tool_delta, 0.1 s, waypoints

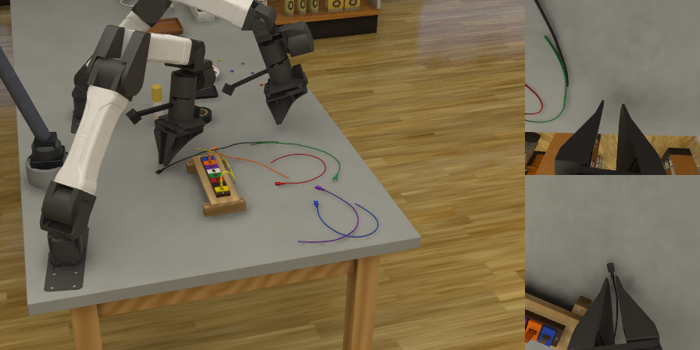R -220 935 1591, -12 98 -16, -79 0 61, 11. L 38 927 1781, 33 94 -4, 6 2 100, 24. Camera 960, 0 52 85, 100 0 0

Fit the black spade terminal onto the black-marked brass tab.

R498500512500500500500 L500500500501501499500
